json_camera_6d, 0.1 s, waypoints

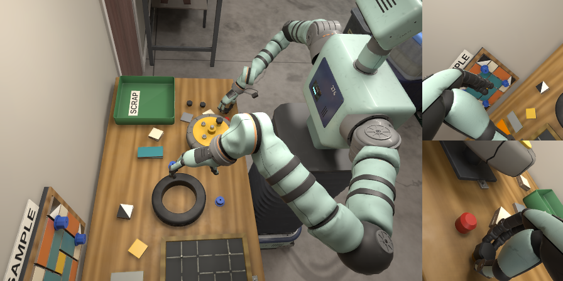R 74 -149 1347, -8 56 83, -88 35 -33, 22, tips 13 22 104, 20 56 106, 5 56 105. L -38 76 657, -8 56 83, 99 -1 11, 81, tips 13 10 103, 20 -89 104, 5 -89 105. Base. Camera 1898, 9 -56 -83
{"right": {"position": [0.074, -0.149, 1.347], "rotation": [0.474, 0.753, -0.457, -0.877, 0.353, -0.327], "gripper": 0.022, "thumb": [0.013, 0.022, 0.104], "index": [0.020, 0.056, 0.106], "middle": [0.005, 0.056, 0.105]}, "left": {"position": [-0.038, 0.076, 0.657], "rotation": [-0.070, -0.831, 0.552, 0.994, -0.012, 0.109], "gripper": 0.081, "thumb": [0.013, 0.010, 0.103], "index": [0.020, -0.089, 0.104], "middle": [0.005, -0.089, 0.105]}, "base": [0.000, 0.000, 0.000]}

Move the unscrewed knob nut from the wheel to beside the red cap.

{"right": {"position": [0.074, -0.149, 1.347], "rotation": [0.487, 0.747, -0.453, -0.869, 0.363, -0.335], "gripper": 0.023, "thumb": [0.013, 0.021, 0.104], "index": [0.020, 0.057, 0.106], "middle": [0.005, 0.057, 0.105]}, "left": {"position": [-0.038, 0.076, 0.657], "rotation": [-0.071, -0.831, 0.552, 0.994, -0.011, 0.111], "gripper": 0.081, "thumb": [0.013, 0.010, 0.103], "index": [0.020, -0.089, 0.104], "middle": [0.005, -0.089, 0.105]}, "base": [0.000, 0.000, 0.000]}
